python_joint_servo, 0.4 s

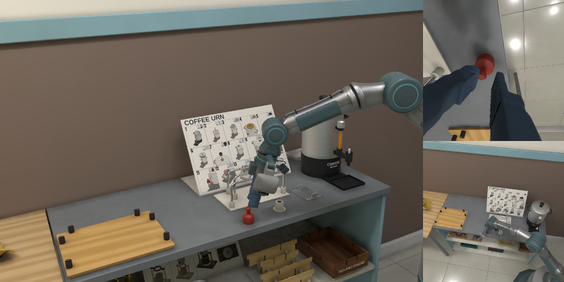R joints -65 40 73 0 52 0, 339 653 901, 12 24 -96, -91 42 0, 22. Torso joints 42. Base. Camera -747 1251 1550, 87 -37 -33, -40 -91 -4
arm.servo_j([-1.131, 0.703, 1.265, -0.006, 0.903, 0.002])
arm.gripper.move(0.022)
torso.move(0.042)
base.move(0.000, 0.000, 0.000)

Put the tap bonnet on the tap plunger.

arm.servo_j([-1.135, 0.714, 1.248, -0.004, 0.911, -0.002])
